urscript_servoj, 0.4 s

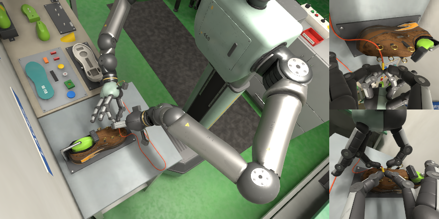R joints 33 52 -60 109 -25 7 99, 513 -26 937, 30 88 -36, 82 -4 57, 0, tips 0 -10 144, 23 93 137, 0 7 147, -23 93 137. L joints 86 37 -109 120 -34 -36 -32, 517 2 932, 48 -44 -76, 85 0 53, 13, tips 0 17 129, 23 -102 129, 0 -14 131, -23 -101 131. Torso joints 778. Base. Camera 713 323 1779, -41 -30 -86, -82 54 20
servoj([0.5838, 0.8998, -1.0425, 1.8983, -0.4346, 0.1190, 1.7359]) # right
rq_move(255) # right
set_thumb([0.000, -0.010, 0.144]) # right
set_index([0.023, 0.093, 0.137]) # right
set_middle([0.000, 0.007, 0.147]) # right
set_ring([-0.023, 0.093, 0.137]) # right
servoj([1.4938, 0.6384, -1.9091, 2.1029, -0.6019, -0.6305, -0.5603]) # left
rq_move(228) # left
set_thumb([0.000, 0.017, 0.129]) # left
set_index([0.023, -0.102, 0.129]) # left
set_middle([0.000, -0.014, 0.131]) # left
set_ring([-0.023, -0.101, 0.131]) # left
set_torso([0.778])
set_base([0.000, 0.000, 0.0000])

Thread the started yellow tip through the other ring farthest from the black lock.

servoj([0.5377, 0.8968, -1.0210, 1.8455, -0.3841, 0.2526, 1.7394]) # right
set_thumb([0.000, -0.008, 0.143]) # right
set_middle([0.000, 0.004, 0.146]) # right
servoj([1.4844, 0.6220, -1.9081, 2.0852, -0.5972, -0.6346, -0.5621]) # left
rq_move(227) # left
set_ring([-0.023, -0.103, 0.129]) # left
set_base([0.000, 0.000, -0.0002])
